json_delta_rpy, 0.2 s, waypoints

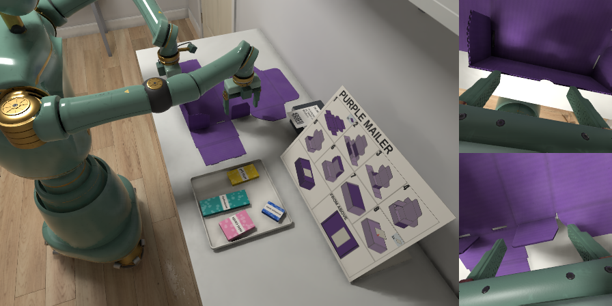R 688 -137 63, 0 2 -100, 100 4 0, 97. L 488 -5 91, 2 0 -100, 3 -100 0, 105. Base. Camera 393 -888 828, 20 59 -79, 95 -32 0

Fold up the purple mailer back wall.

{"right": {"position": {"x": -4.9, "y": -0.3, "z": -16.6}, "rotation": {"roll": -0.8, "pitch": 0.5, "yaw": -1.0}}, "left": {"position": {"x": 0.8, "y": 0.6, "z": -15.3}, "rotation": {"roll": 0.1, "pitch": 0.8, "yaw": -0.4}}, "base": {"forward": 0.2, "left": -0.1, "turn_left": 0.0}}
